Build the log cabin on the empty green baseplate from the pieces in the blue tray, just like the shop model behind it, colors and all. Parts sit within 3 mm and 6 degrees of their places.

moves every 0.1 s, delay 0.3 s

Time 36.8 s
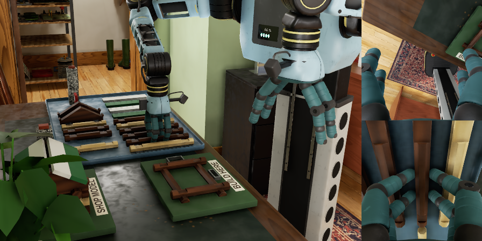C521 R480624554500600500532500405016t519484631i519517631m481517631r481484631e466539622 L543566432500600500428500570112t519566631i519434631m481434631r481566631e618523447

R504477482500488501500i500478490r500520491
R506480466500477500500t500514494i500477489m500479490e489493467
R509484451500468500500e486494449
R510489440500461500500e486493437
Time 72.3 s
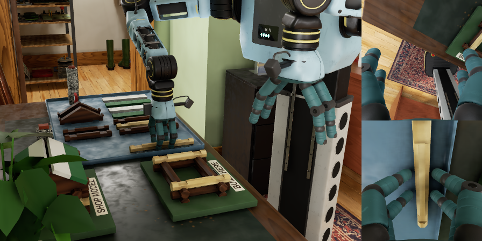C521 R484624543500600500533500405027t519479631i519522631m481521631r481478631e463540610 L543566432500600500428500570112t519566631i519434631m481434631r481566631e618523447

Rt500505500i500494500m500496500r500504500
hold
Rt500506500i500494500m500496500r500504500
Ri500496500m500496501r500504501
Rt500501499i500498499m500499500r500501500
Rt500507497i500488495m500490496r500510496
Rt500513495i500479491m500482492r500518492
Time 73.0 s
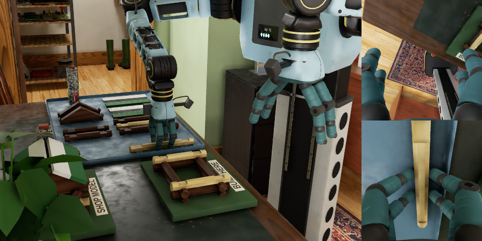C521 R484624543500600500533500405018t519483631i519517632m481518631r481482631e463540610 L543566432500600500428500570112t519566631i519434631m481434631r481566631e618523447

Rt500513495i500479491m500482492r500518492
R501495501i500481492
R501486501m500484493r500516493
R501474495500493500500
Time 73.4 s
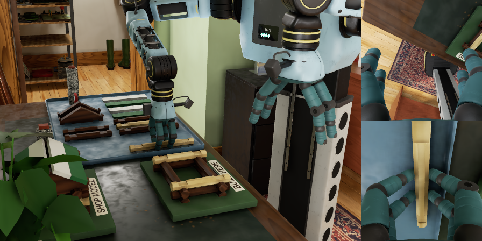C521 R484625543500600500533500405015t519485631i519515631m481515630r481484630e463540610 L543566432500600500428500570112t519566631i519434631m481434631r481566631e618523447

R502464485500482500500i500482492
R504463473501470500500m500485493e495484476
R506468461501460500500e494484462
R507477452500455500500e495485452
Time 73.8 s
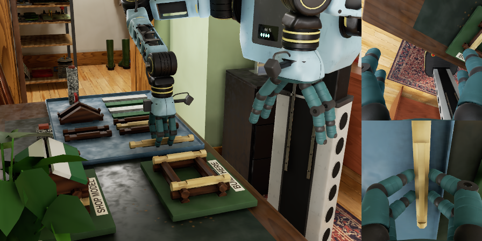C521 R484621543500600500534499406014t519485631i519515631m481515630r481485630e463538611 L543566432500600500428500570112t519566631i519434631m481434631r481566631e618523447

R508484446500453500500
R509490443500453500500
R509494440499452500500
R510497438499452500500
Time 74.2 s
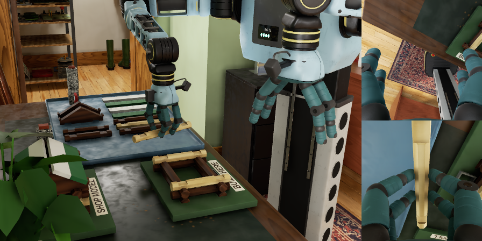C521 R485610532500600501567500426014t519485631i519515631m481515630r481485630e461534601 L543566432500600500428500570112t519566631i519434631m481434631r481566631e618523447

R510500435499452500500
R510502434499454500500
R510505436499457500500e526504441
R509507445499464500500
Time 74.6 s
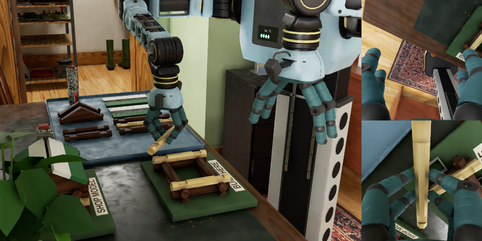C521 R487607513500600501595500470014t519485631i519515631m481515630r481485630e463533582 L544566432500600500428500570112t519566631i519434631m481434631r481566631e618523447

R507509459498473501500
R504509474498483501500
hold
hold
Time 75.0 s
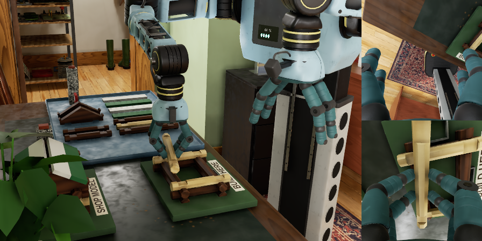C521 R490608492500600502598499518014t519485631i519515631m481515630r481485630e470535563 L544566432500600500428500570112t519566631i519434631m481434631r481566631e618523447

hold
hold
hold
R500504502
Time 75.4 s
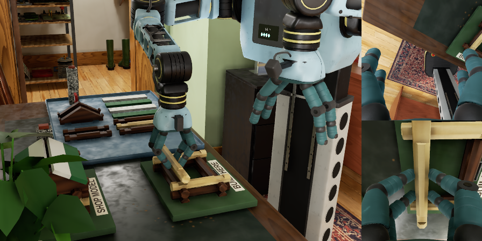C521 R491610485500600501595500533014t519485631i519515631m481515630r481485630e474537558 L544566432500600500428500570112t519566631i519434631m481434631r481566631e618522447

R499507503
R499510503500499499500
R500511503
R500510502
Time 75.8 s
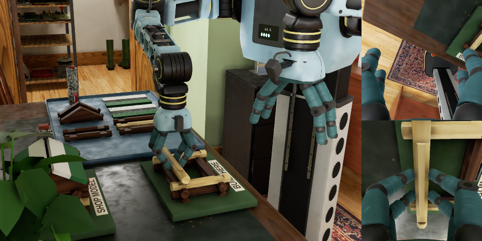C521 R491610485500600500595500533014t519485631i519515631m481515630r481485630e474537558 L544566432500600500428500570112t519566631i519434631m481434631r481566631e618522447

R500508501
R500505501
hold
Ri500481491m500484493
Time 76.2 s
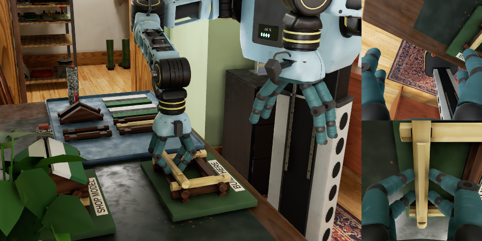C521 R491614486500600500594500534014t519485631i519515631m481515630r481485630e474539558 L544566432500600500428500570112t519566631i519434631m481434631r481566631e618522447

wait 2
Rt500506498i500490496m500492497r500508497
Rt500501500i500500501m500501500r500500501
Rt500498500i500502500m500502500r500498500
Rt500496500i500504500m500504500r500496500
hold
Rm500502500
Rt500498500i500502500
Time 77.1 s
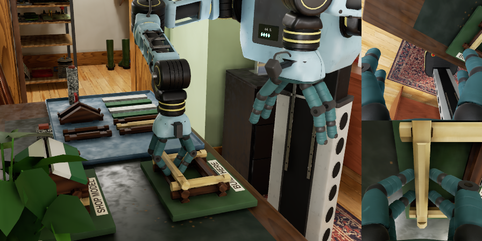C521 R491614486500600500594500534018t519483631i519517631m481517630r481483631e474539558 L544566432500600500428500570112t519566631i519434631m481434631r481566631e618523447

Rt500498500i500502500m500501500r500499500
R500496501m500502501r500499500
R500488501
R498481509500504500500r500499501
R494477524500510500500
R488479543500519500500
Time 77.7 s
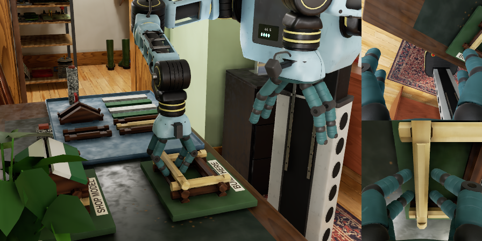C521 R491614486500600500594500534026t519479631i519521631m481520630r481480630e474539558 L544566432500600500428500570112t519566631i519434631m481434631r481566631e618522447

R483486562500527500500e472483556 Le496499500
R481493575500533500500
R481500582501536500500
R482504584501538500500
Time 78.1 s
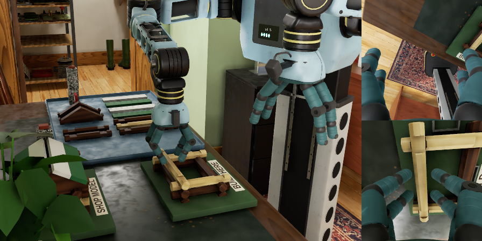C521 R490608491500600500597500525026t519479631i519521631m481521631r481479631e470536564 L544566431500600500428500570112t519566631i519434631m481434631r481566631e618522447

R482507585501539499500
R483508585501539499500
R483510586501539500500
R484511586501539500500
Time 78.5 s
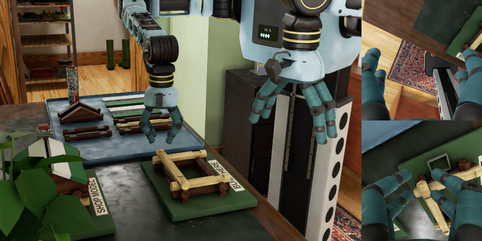C521 R483606516500600499599500487026t519479631i519521631m481521631r481479631e462533587 L544566432500600500428500570112t519566631i519434631m481434631r481566631e618523447

R484511585501539500500
R485512585501539499500
R485513584501538500500
R486515581501536500500
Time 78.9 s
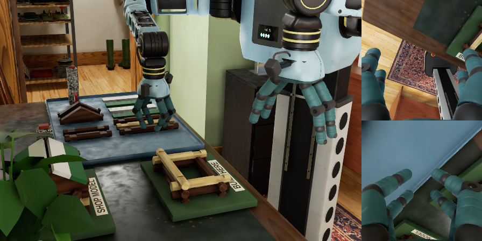C521 R477608542500600499585500447026t519479631i519521631m481521631r481479631e464534616 L543566432500600500428500570112t519566631i519434631m481434631r481566631e618523447

R487517575501533500500e556500558
R489518561501527500500
R492519541501518500500
R496516523501510500500
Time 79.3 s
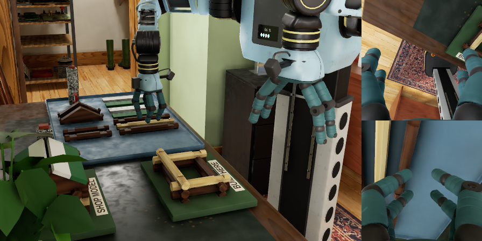C521 R472612569500600499556499417026t519479631i519521631m481521631r481479631e478534642 L543566432500600500428500570112t519566631i519434631m481434631r481566631e618523447

R498511511501505500500
hold
hold
hold
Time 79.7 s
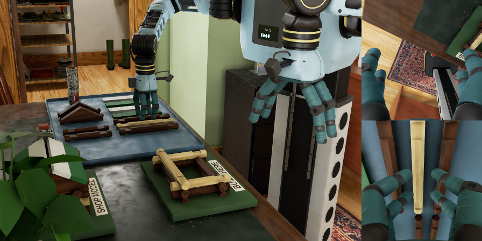C521 R469617585500600499534499406026t519479631i519521631m481521631r481479631e490534653 L544566432500600500428500570112t519566631i519434631m481434631r481566631e618523447

hold
hold
hold
R501501499
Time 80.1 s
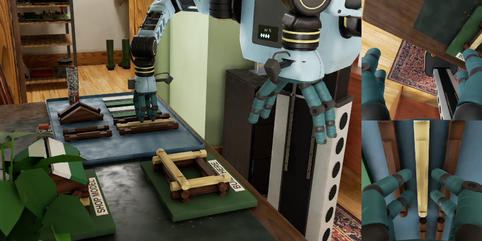C521 R469619586500600500532500405026t519479631i519521631m481521631r481479631e490534653 L543566432500600500428500570112t519566631i519434631m481434631r481566631e618523447

R502501499
hold
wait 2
R501506500
R500511500501499500500
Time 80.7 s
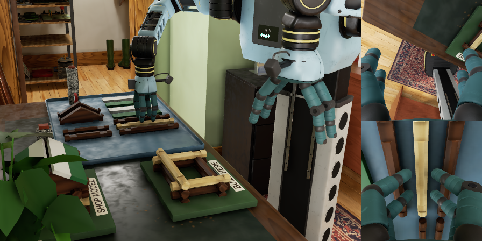C521 R469619586500600500532500405026t519479631i519521631m481521631r481479631e490534653 L543566432500600500428500570112t519566631i519434631m481434631r481566631e618523447

R500516500
R501517500
R501513501
hold
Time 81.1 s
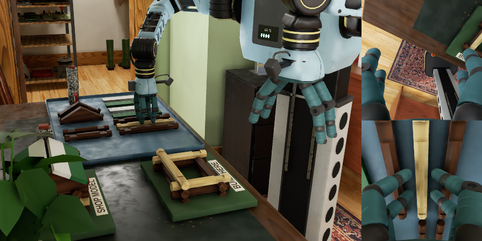C521 R469621586500600500533500405026t519479631i519521631m481521631r481479631e489534652 L543566432500600500428500570112t519566631i519434631m481434631r481566631e618523447

hold
hold
hold
Rt500504500i500495500m500495500r500506500
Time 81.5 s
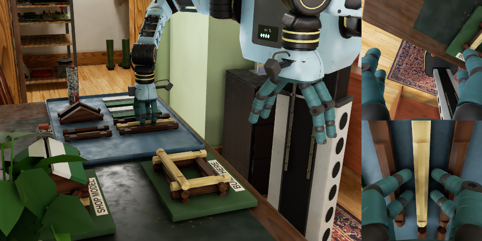C521 R469624586500600501533501406026t519479631i519521631m481521631r481479631e487534651 L543566432500600500428500570112t519566631i519434631m481434631r481566631e618523447

hold
Rt500504500i500495500m500495500r500506499
Rt500504500i500496500m500496500
Rt500503499i500493498m500493498r500508497
Rt500509496i500485493m500484493r500516493
Rt500513494i500478489m500478489r500523489
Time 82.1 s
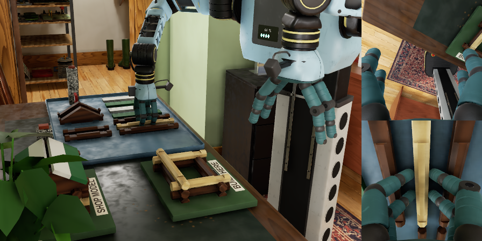C521 R469624586500600501533501406019t519483631i519517631m481517631r481483631e487534651 L543566432500600500428500570112t519566631i519434631m481434631r481566631e618523447

Rt500512495i500480491m500480491r500521491
R501496500t500512495i500480491m500479490r500522490
R501488500t500513495i500479490m500478490r500523489
R503477493499496500500
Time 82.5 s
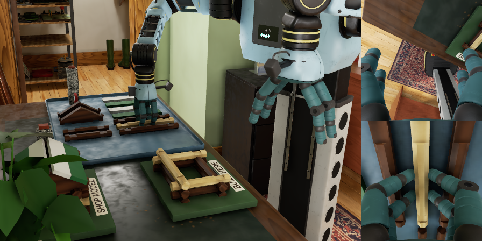C521 R469624586500600501533500406014t519485630i519515630m481515630r481485631e487534651 L543566432500600500428500570112t519566631i519434631m481434631r481566631e618523447

R507467481499490500500
R513464465500480500500
R520467447500470500500
R526474433500462500500
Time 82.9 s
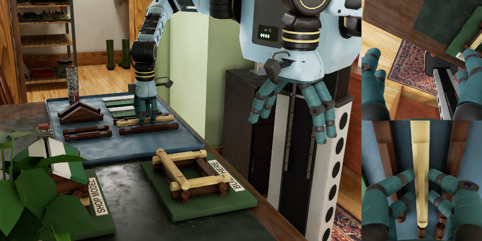C521 R469621585500600500534500406014t519485630i519515630m481515630r481485630e488534652 L543566432500600500428500570112t519566631i519434631m481434631r481566631e618523447

R530480426500459500500e446498433
R534486424500458500500e449495421
R536490423499458500500e457492412
R537494423499459500500e467492407
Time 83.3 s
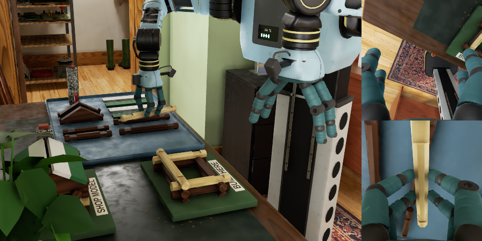C521 R474610571500600500559500419014t519485630i519515630m481515630r481485630e479534644 L543566432500600500428500570112t519566631i519434631m481434631r481566631e618523447

R538496423499460500500e478493405
R540499423499462500500e489495404
R541501423499463500500
R541503424499465500500
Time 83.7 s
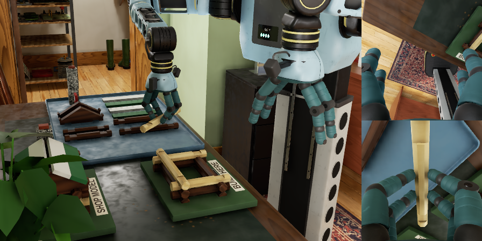C521 R484606546500600501589501454014t519485630i519515630m481515630r481485630e464533617 L543566432500600500428500570112t519566631i519434631m481434631r481566631e618523447

R542504424499467500500
R541506428498470499500
R539508433498473499500e529506433
R532510446498479499500e528505447
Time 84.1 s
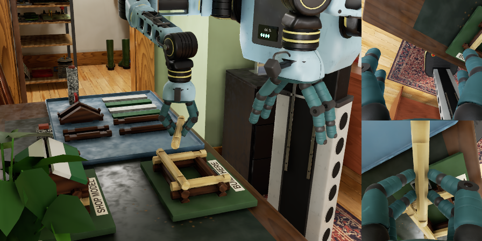C521 R497606521499600501600501494014t519485630i519515630m481515630r481485630e462532586 L543566432500600500428500570112t519566631i519434631m481434631r481566631e618523447

R523510461498485500500
R514509477
R506507489499496500500
hold
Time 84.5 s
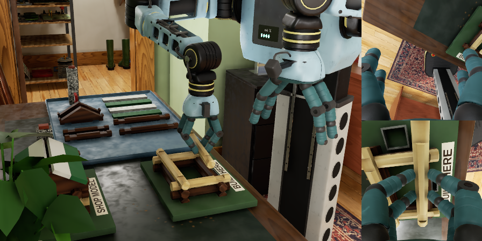C521 R509608499500600501597500525014t519485630i519515630m481515630r481485630e471535562 L544566432500600500428500570112t519566631i519434631m481434631r481566631e618523447

hold
R500501501499500500500
hold
hold
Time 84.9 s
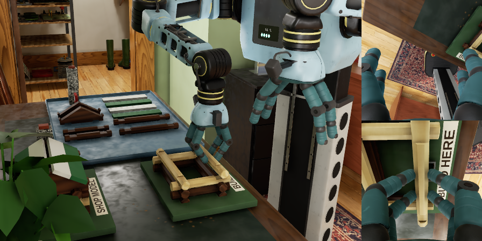C521 R513610493500600500595500533014t519485630i519515630m481515630r481485630e475536556 L544566432500600500428500570112t519566631i519434631m481434631r481566631e618523447

R499502501500501500500
R499505501
R499508501
R500510501500501500500
R500510501
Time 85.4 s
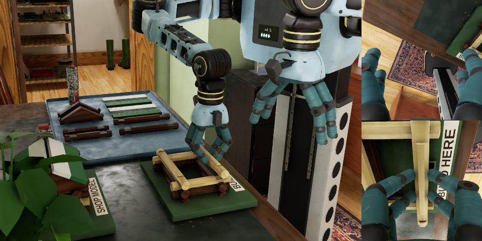C521 R513610493500600500595500533014t519485630i519515630m481515630r481485630e475536557 L544566432500600500428500570112t519566631i519434631m481434631r481566631e618523447

R500509501
hold
hold
hold
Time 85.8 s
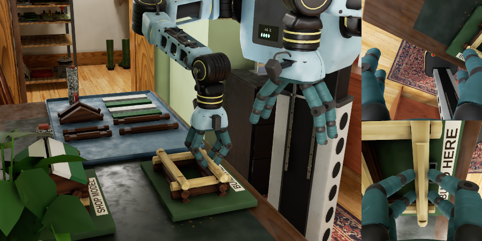C521 R512612493500600500595500531014t519485630i519515630m481515630r481485630e475538556 L544566432500600500428500570112t519566631i519434631m481434631r481566631e618523447

Rt500510496i500484493m500483492r500518492
Rt500503499i500494498m500494498r500506498
Rt500499500i500501500m500501500r500499500
Rt500497500i500503500m500503500r500497500
Rt500497500i500503500m500503500r500497500
hold
Ri500502500m500502500r500497500
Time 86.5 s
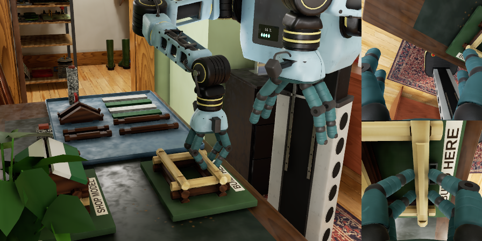C521 R512613493500600500595500531017t519483630i519516630m481517631r481484631e475538556 L544566432500600500428500570112t519566631i519434631m481434631r481566631e618523447

Rt500499500i500502500m500502500
R500499502t500498500i500502500m500502500r500498500
R500492502t500498501
R498484504499501500500i500502500r500499500
R486477513500508500500
R472475526500517500500
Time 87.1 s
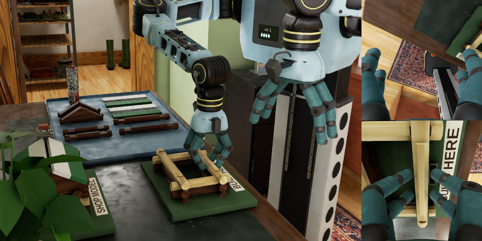C521 R512614493500600500595500531024t519480630i519520630m481520631r481480631e475539556 L544566432500600500428500570112t519566631i519434631m481434631r481566631e618523447

R456481540500528499500e472484548
R444489551500535499500
R438499558500539499500
R435504560501541500500
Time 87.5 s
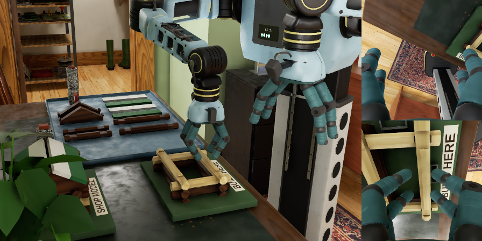C521 R509607496500600500597500525027t519479631i519522631m481521631r481479631e472535561 L544566431500600500428500570112t519566631i519434631m481434631r481566631e618523447

R434509560501541500500e487499572
R433511559501541500500e493497571
R433513558501540500500
R432513557501539500500
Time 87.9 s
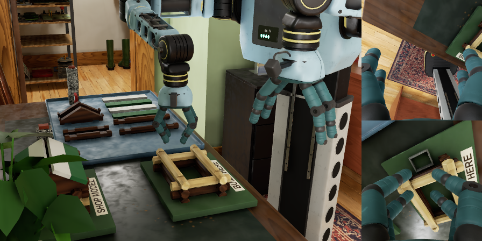C521 R490605512501600499599499485027t519479631i519522631m481521631r481479631e463533582 L544566432500600500428500570112t519566631i519434631m481434631r481566631e618523447

R431513556501537500500
R430514555501536500500
R430514554501534500500
R430514552501532501500e508500528
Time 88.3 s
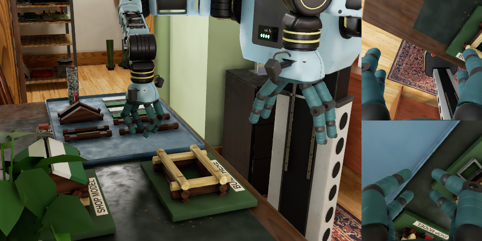C521 R469608530501600499582499443027t519479631i519522631m481521631r481479631e462533605 L544566432500600500428500570112t519566631i519434631m481434631r481566631e618523447

R433515548501529501500
R439516542501524501500
R454517531500517501500
R470516520500511501500
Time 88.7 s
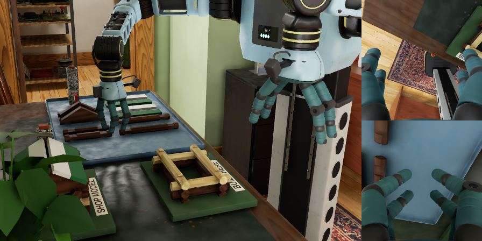C521 R446612547501600499555498416027t519479631i519522631m481521631r481479631e465535618 L543566432500600500428500570112t519566631i519434631m481434631r481566631e618523447

R484511510
hold
hold
hold
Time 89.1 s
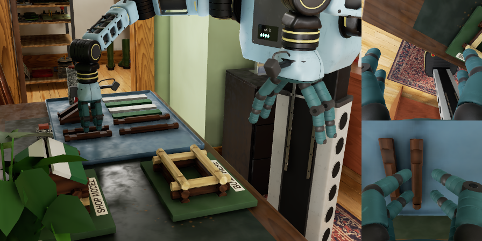C521 R429617559501600499535499406027t519479631i519522631m481521631r481479631e466536621 L543566432500600500428500570112t519566631i519434631m481434631r481566631e618523447

hold
R501507500501500501500
R502512499
R502516499
R501517499
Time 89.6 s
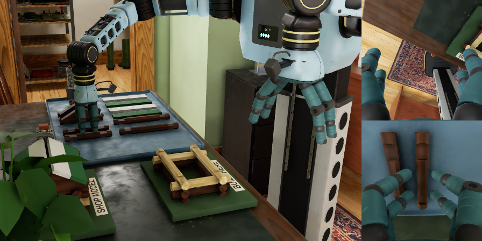C521 R428619560501600499533499406027t519479631i519522631m481521631r481479631e465536620 L543566432500600500428500570112t519566631i519434631m481434631r481566631e618523447

R501512500
hold
hold
hold
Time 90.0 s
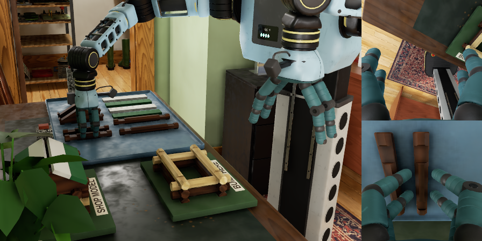C521 R428623559500600500533500406027t519479631i519522631m481521631r481479631e465537619 L543566432500600500428500570112t519566631i519434631m481434631r481566631e618523447

hold
Rt500505500i500496500m500496500r500504500
hold
Rt500505500m500496500r500504500
Rt500504500i500496500m500496500r500504500
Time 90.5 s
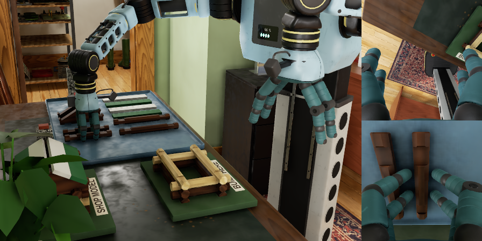C521 R428624559500600500533500406027t519479631i519522631m481521631r481479631e465538618 L543566432500600500428500570112t519566631i519434631m481434631r481566631e618523447

Rr500504500
Rt500501500i500500501m500499500r500501500
Rt500507497i500490496m500490496r500510496
Rt500513494i500481492m500481492r500518492
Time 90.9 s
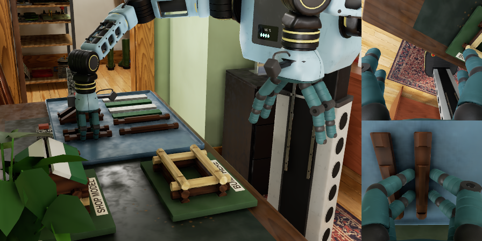C521 R428624559500600500533500406018t519484631i519518631m481517631r481483631e465538618 L543566432500600500428500570112t519566631i519434631m481434631r481566631e618523447

R501496500t500513494i500480491m500480491r500519491
R501488500t500511495i500482492m500482492r500517492
R505477495r500517493
R514468486
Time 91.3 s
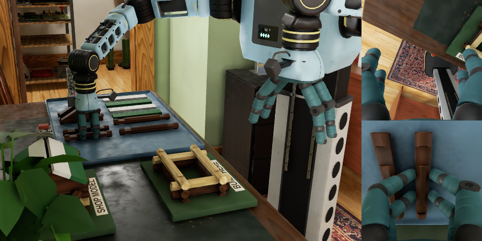C521 R428624559500600500533500406015t519486630i519517630m481516630r481485630e465538618 L543566432500600500428500570112t519566631i519434631m481434631r481566631e618523447

R527465472t500511496i500481492m500481492r500518493e497487495
R540469458t500512495m500481491r500518492
R550476447
R556482441
